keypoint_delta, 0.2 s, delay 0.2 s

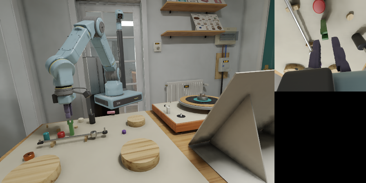R -300 181 502, 0 100 0, -23 0 97, 21. Base. Camera 287, -1 19 98, 100 5 0

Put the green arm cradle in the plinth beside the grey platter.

R500517499500501501500501501 B500500500
